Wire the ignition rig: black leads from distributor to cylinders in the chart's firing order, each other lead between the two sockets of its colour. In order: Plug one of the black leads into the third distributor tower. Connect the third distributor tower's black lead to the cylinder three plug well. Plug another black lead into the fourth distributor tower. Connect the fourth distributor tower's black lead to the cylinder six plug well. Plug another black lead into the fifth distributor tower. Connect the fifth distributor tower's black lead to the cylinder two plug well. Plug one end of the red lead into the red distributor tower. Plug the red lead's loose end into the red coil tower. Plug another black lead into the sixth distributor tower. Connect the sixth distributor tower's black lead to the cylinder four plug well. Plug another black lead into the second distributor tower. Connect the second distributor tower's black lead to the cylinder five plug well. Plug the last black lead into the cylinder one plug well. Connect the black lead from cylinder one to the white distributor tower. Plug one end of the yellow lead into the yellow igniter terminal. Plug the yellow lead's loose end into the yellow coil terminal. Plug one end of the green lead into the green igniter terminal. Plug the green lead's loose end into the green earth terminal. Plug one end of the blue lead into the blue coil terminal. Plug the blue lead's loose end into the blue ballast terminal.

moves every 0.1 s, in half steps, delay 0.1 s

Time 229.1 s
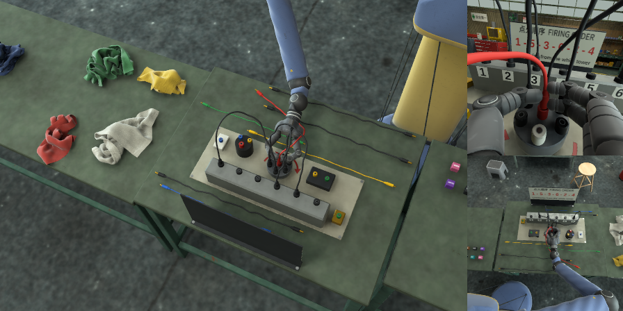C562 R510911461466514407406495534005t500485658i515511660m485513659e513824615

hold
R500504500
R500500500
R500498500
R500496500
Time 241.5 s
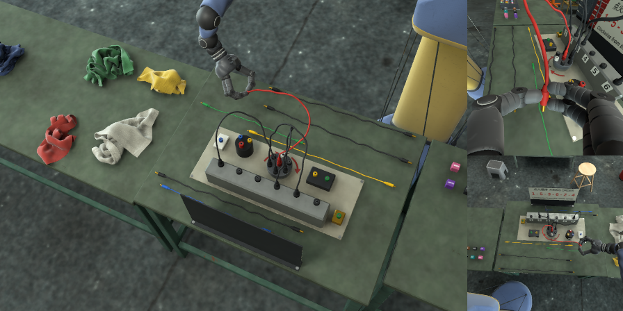C562 R480884521557556441431495428006t500484658i515512660m485514660e510784639

R475490411466500467500
R474504407470500469500
R478522401472500470500e478578344
R478534392474500474500e489572346
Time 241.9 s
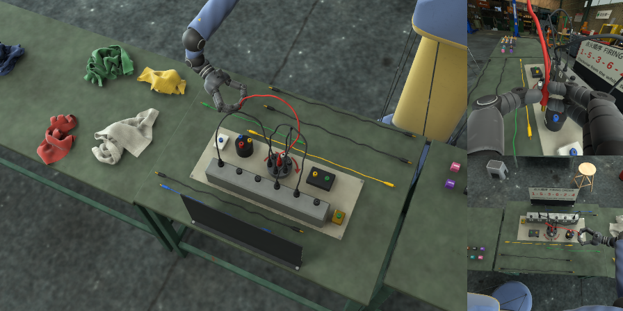C562 R473883501568525431430495429006t500484658i515512660m485514660e505801613

R491548406481500480500e503576373
R507562434488500488500
R516560461493502494500
R518550477
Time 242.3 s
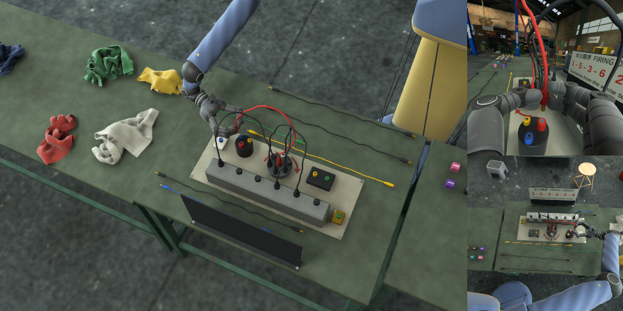C562 R471894483571507430430495428006t500484658i515512660m485514660e506814591

R515534489
R509512496500502500500
hold
hold
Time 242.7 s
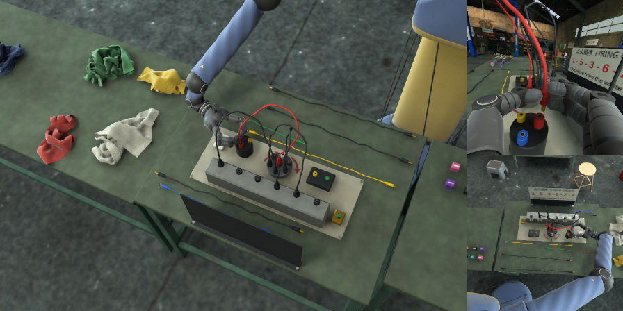C562 R473900481571506429430495429006t500484658i515512660m485514660e507818589

hold
hold
hold
R505496502
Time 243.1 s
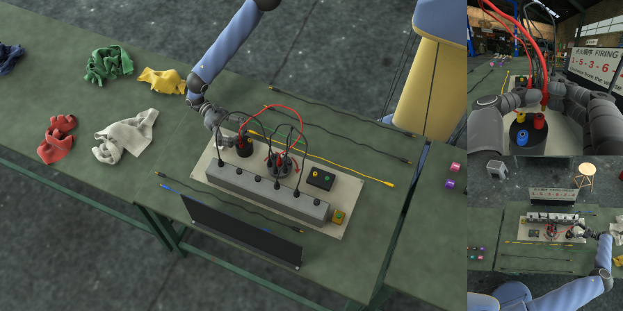C562 R473900481570506429430495429006t500484658i515512660m485514660e507818589

hold
hold
hold
hold
R505500502
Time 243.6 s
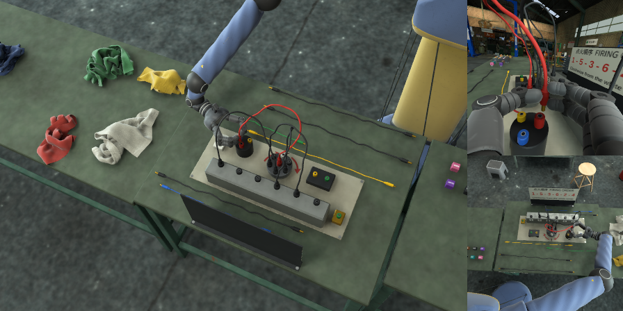C562 R473900481570506429429495429006t500484658i515512660m485514660e507818589

R507504506
R507506506
R506506504
R508506503
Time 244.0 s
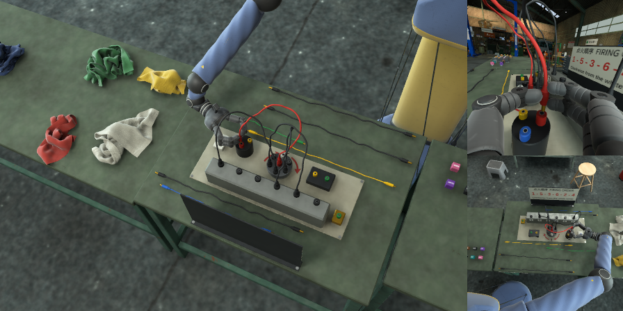C562 R473902482570506429429495429006t500484658i515512660m485514660e507819589

R508504503
R507502501
R508500499
R507500497
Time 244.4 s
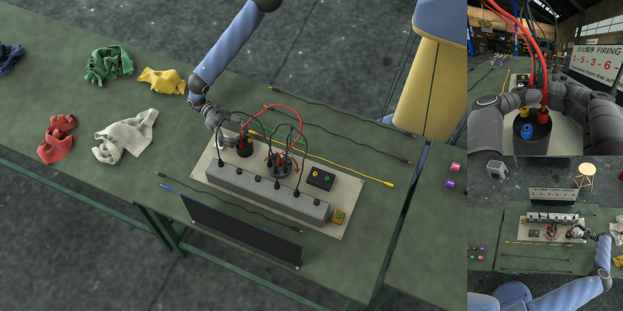C562 R474904482570506429429495429006t500484658i515512660m485514660e508820589

R507500497
R507500497
R508500499
R505494502
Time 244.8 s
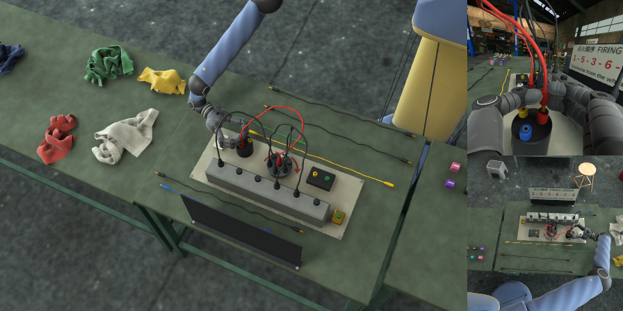C562 R474904481570506429429495429006t500484658i515512660m485514660e508820588

R503494503
hold
hold
hold
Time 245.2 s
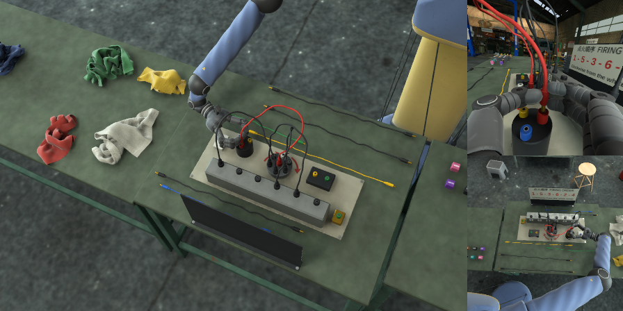C562 R474904482570506429429495429006t500484658i515512660m485514660e508820589

hold
hold
R503498503
R502500504
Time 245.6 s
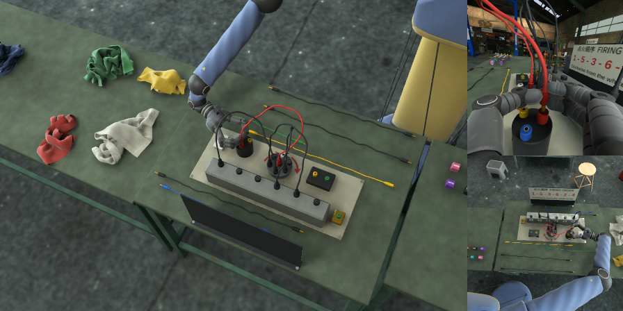C562 R474904482570506429429495429006t500484658i515512660m485514660e508820588

R502502504
R503504503
R503504503
R505506502
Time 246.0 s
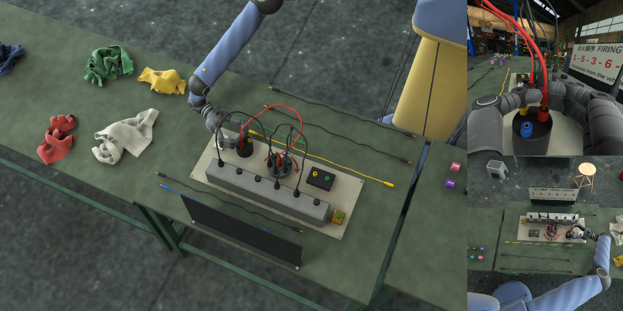C562 R474906482571506429430495429006t500484658i515512660m485514660e508821587

R504506500
R503508501
hold
R505502502
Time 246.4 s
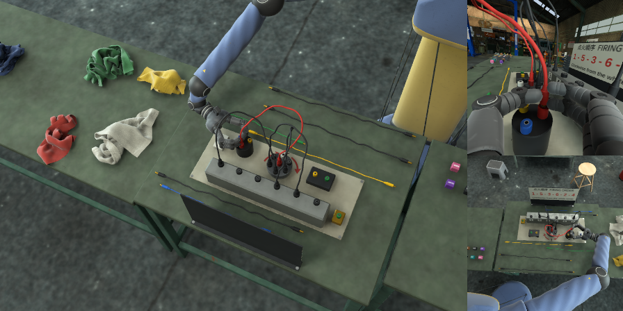C562 R474907482570506429430495429006t500484658i515512660m485514660e508822586

R505496502
hold
hold
hold
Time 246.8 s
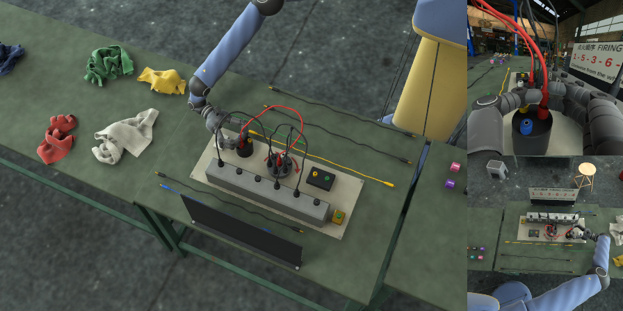C562 R474907482570506429429495429006t500484658i515512660m485514660e508821587

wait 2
Ri500494497m500493496
R505494502t500504498i500498499m500497498
Rt500499500i500503500m500502499
Rt500497501i500505501m500503500
Ri500505500m500503500
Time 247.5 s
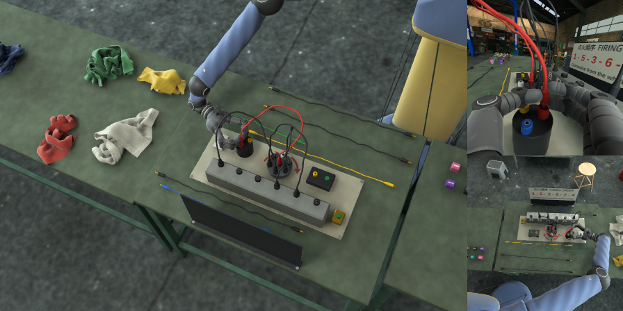C562 R474907482570506429430495429009t500483658i515514660m485516660e508821587

Rt500497501m500502500
R504494500501500502500t500499500i500501500m500501500
R504494500503500503500
R504492500504500505500
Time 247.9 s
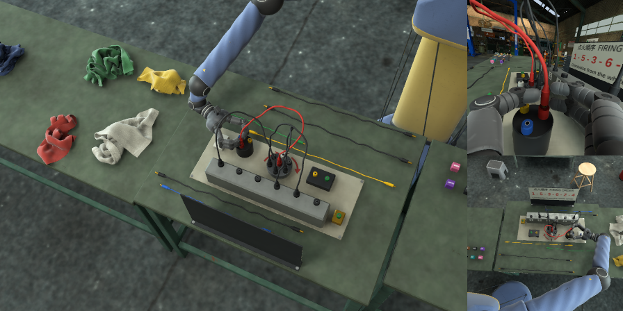C562 R474906482571507429430495429015t500481659i515518660m485518660e508820588

R504488500504500505500
R506488499504500505500t500502499i500499499m500499499
R506488499504502505500t500506497i500496498m500496498
R506490499504500505500t500502499i500498499m500498499
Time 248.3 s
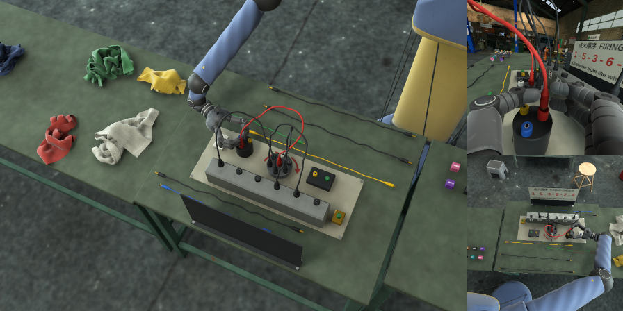C562 R474905482570512430430495429013t500482658i515517660m485517660e507817591

Rt500505497i500495498m500495498
Rt500508496i500494497m500493497
Rt500509496i500493497m500492497
Rt500513493i500490495m500489494
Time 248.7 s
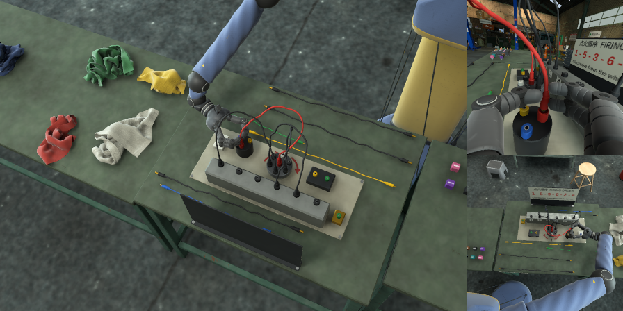C562 R474904482570514430430495429007t500485657i515513658m485515659e506816591

Rt500516491i500487494m500486493
Rt500516490m500485492
hold
Rt500516490i500487493m500484492
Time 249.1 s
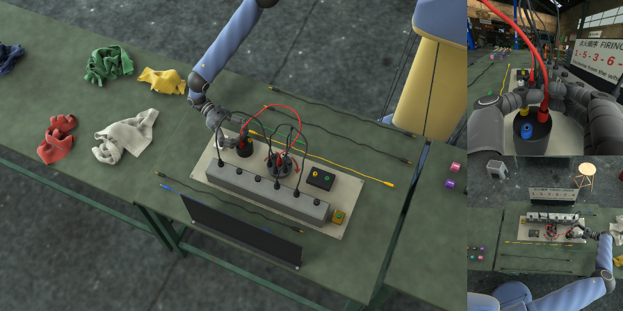C562 R474904482570514430430495429004t500487657i515512658m485515659e506816591

hold
hold
R504504500
R504514500
R504522500
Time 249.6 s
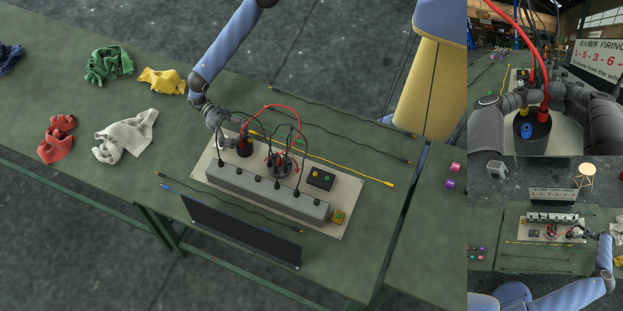C562 R474905482570514430430495429004t500487657i515512659m485515659e507817590

R504530500
R504530498
R502532499
R503532501
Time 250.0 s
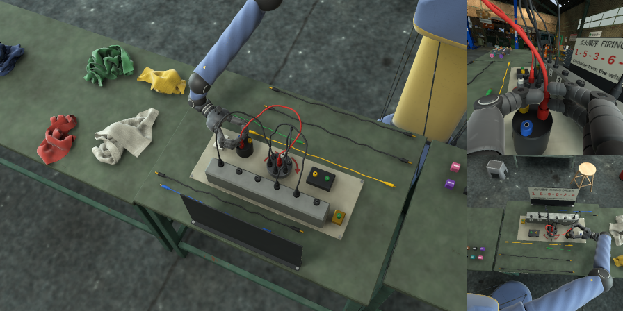C562 R474906482570514430430494429004t500486657i515512659m485514659e507818587

R503530501
R503518501
R504506500
R504504498
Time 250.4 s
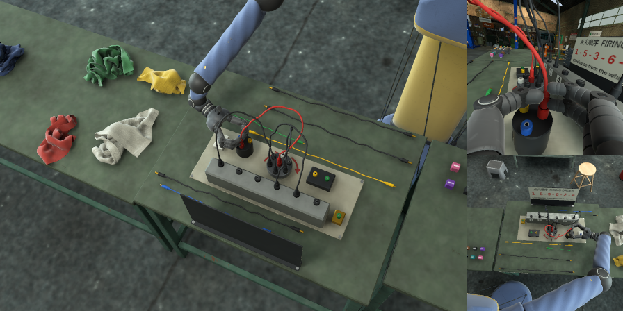C562 R474906482570515430430494429004t500486657i515512659m485514659e507817588

hold
hold
R504502500
R504498500
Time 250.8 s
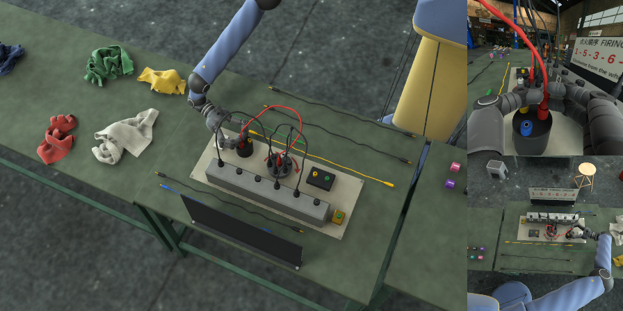C562 R474906482570515430430495429004t500486657i515511659m485514659e507817589

R504494500
R504492500
R504490500
hold
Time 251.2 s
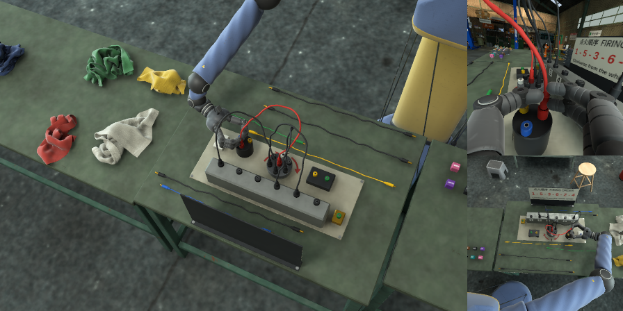C562 R474906482570514430430495429004t500486657i515511659m485514659e507817590

hold
R504498500
R504504500t500517490
R504502500t500512493i500492495m500489495
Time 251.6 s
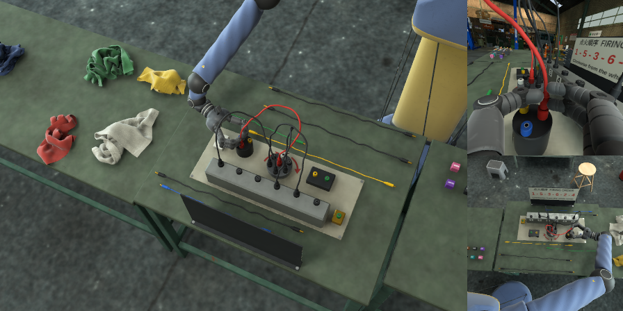C562 R474906482570514430430495429004t500486657i515511659m485514659e507817590

R504498500t500502498i500501499m500498498
Rt500494501i500507501m500504500
R503498501t500493501i500508501m500505500
R499494507t500494502i500507501m500505501
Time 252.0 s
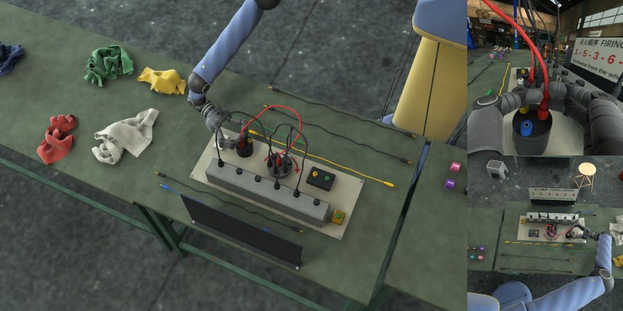C562 R474906482570514430430495429010t500483657i515515659m485516659e507817589

R493488514i500503501m500503501
R485484521t500499500m500501500
R482484523
R489490515t500501500
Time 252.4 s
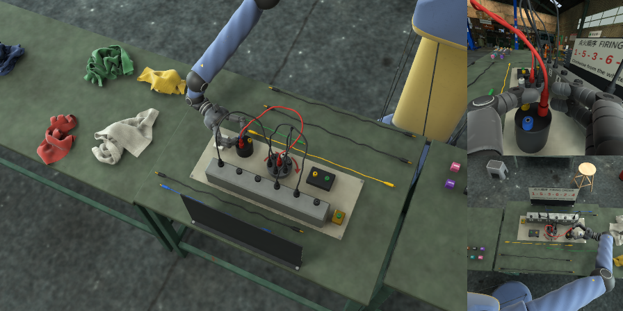C562 R471904485570514430430495429018t500479659i515520660m485520660e506815590

hold
hold
hold
R505496502
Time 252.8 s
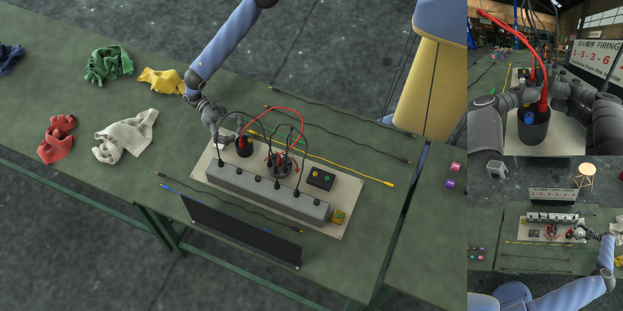C562 R470904486570514430430495429018t500480659i515520660m485519660e506815590

hold
hold
R491480515501502502500
R476464530504502505500
